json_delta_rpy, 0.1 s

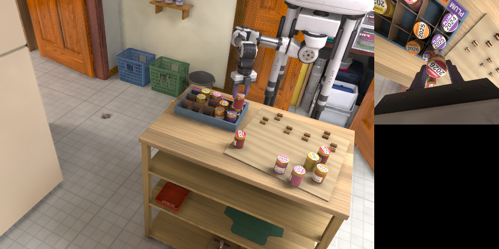R 648 -225 1021, 0 0 -100, -72 69 0, 47. Base. Camera 1907 52 1783, -73 -31 -60, -43 90 6

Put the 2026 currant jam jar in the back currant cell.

{"arm": {"position": {"x": 2.5, "y": -23.6, "z": -0.1}, "grip": 0.34}}
